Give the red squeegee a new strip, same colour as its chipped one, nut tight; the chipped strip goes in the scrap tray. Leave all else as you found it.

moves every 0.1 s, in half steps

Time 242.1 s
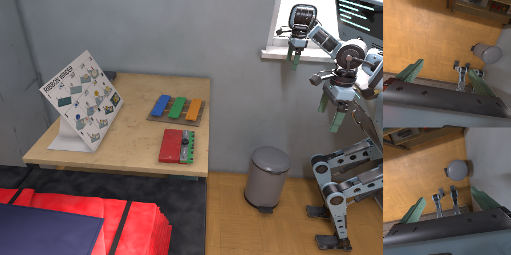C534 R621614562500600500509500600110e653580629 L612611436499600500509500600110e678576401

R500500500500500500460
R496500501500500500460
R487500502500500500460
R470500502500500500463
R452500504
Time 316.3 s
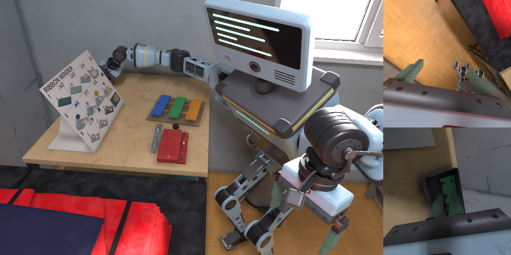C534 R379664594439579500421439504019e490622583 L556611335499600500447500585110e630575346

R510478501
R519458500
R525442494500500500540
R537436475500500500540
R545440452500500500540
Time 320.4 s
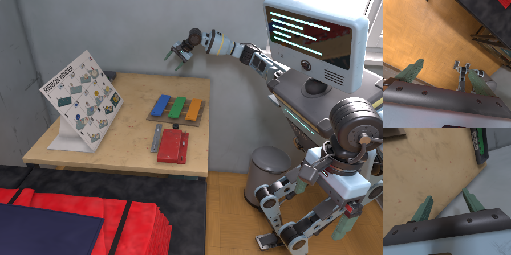C534 R475643621441579516424439524072e582619607 L569611345499600500471500596110e643575336

R513512441497496484500
R517518415495496477500
R522522389496494471500
R528524374495494466500
R530524368494494464500
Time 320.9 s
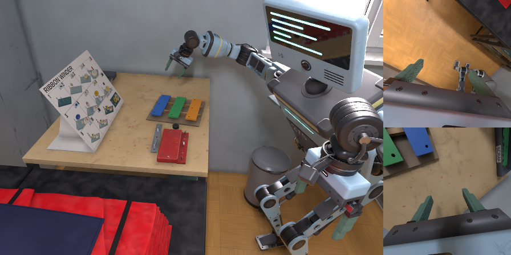C534 R480648597459591510412458523072e576619604 L569611345499600500471500596110e643575336

R530526368492492463500
R530524366492492463500
R530522368494492464500e432502463
R525520382492494468500e438500461
R522516402493494472500e449500465
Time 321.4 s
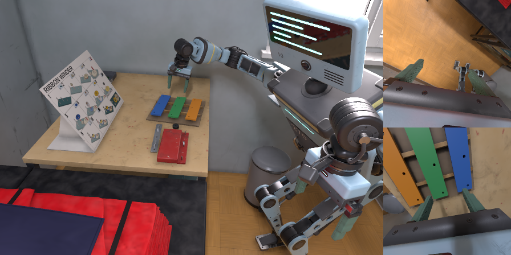C534 R488654562490599503402489518072e559620596 L569611345499600500471500596110e643575336

R516512431496496482500e461506471
R508506458498498489500e475506481
R505504480e490500492
hold
hold
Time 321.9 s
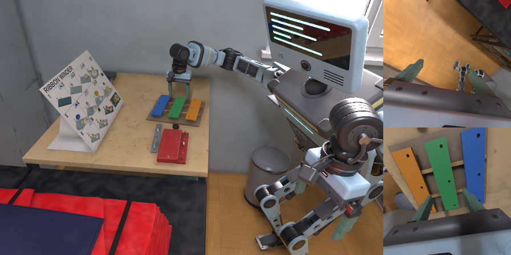C534 R490656552500600501401500517072e553620592 L569611345499600500471500596110e643576336

hold
hold
hold
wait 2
R499512502500500500495
R499528502
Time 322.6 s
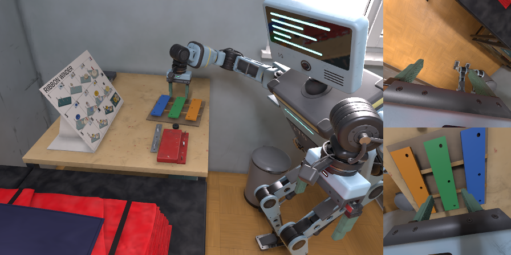C534 R490658552500600500401500517067e554621592 L569611345499600500471500596110e643576336

R501540503
R501546503
R500540500498500499500
R500530500
R500514500500500500500
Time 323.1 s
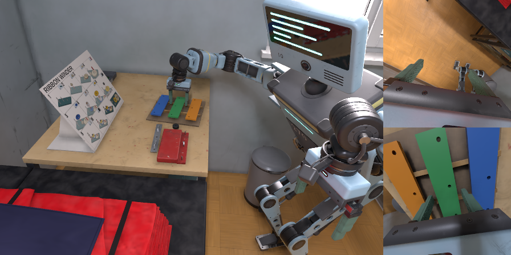C534 R490668552500600500401500517067e555623593 L569611345499600500471500596110e643576336

R500504500
hold
R500500500500500500460
R500500500500500500460
R500500500500500500460
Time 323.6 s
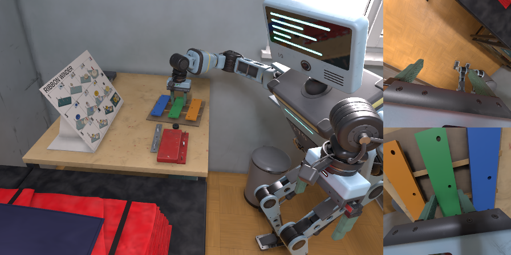C534 R490668552500600500401500517050e555623593 L569611345499600500471500596110e643576336

R500500500500500500460
R500500500500500500490
R500500500500500500490
R500500500500500500490
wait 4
R500488500
R501476496
R505466479
R512462455500498500500
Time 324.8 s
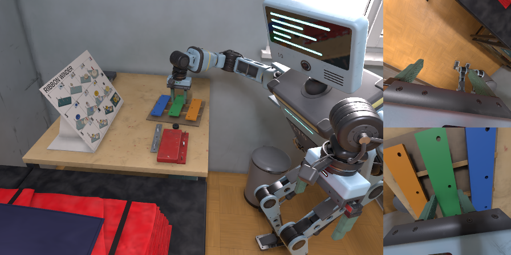C534 R491663551500600500401500517049e554623592 L569611345499600500471500596110e643576336

R520464424500496500500
R527470399500496500500
R530476385500494500500e457492459
R531480382501494498500e450490448
R530482381499496497500e449492441
